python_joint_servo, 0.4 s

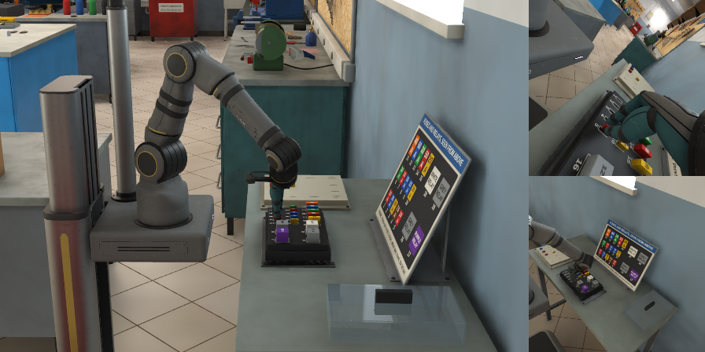R joints 31 12 3 121 35 70 -134, 349 -50 46, -1 2 -100, 4 100 2, 0, tips 13 31 105, 20 43 106, 6 45 106. Torso joints 522. Base. Camera 314 -1685 681, 0 95 -31, 100 0 1
arm.servo_j([0.548, 0.215, 0.059, 2.103, 0.614, 1.229, -2.347])
arm.gripper.move(0.000)
arm.move_thumb(0.013, 0.031, 0.105)
arm.move_index(0.020, 0.043, 0.106)
arm.move_middle(0.006, 0.045, 0.106)
torso.move(0.522)
base.move(0.000, 0.000, 0.000)

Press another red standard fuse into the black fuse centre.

arm.servo_j([0.569, 0.241, 0.047, 2.115, 0.668, 1.220, -2.345])
arm.move_thumb(0.016, 0.045, 0.100)
arm.move_index(0.019, 0.038, 0.104)
arm.move_middle(0.005, 0.039, 0.103)
